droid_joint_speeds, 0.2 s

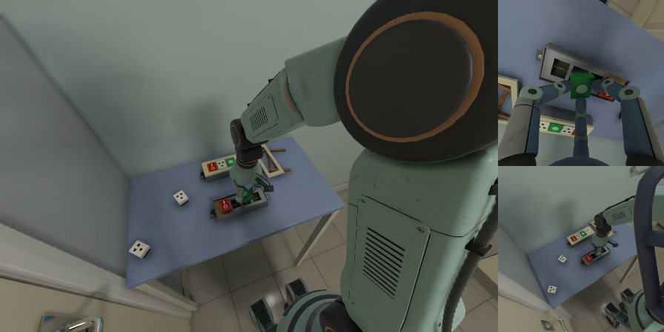R joints -4 8 122 4 39 -78, 377 42 91, 3 6 -100, 19 98 7, 28, tips 0 -24 146, 22 15 146, -13 8 142. Torso joints 236. Base. Camera 45 177 630, 60 -27 -76, -42 -91 0

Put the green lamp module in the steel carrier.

[0.12, -0.03, 0.10, 0.32, -0.15, -0.03, 0.91, 0.000, 0.000, 0.000, 0.000, 0.000, 0.000, 0.000, 0.000, 0.000, 0.000, 0.000, 0.000, 0.00]
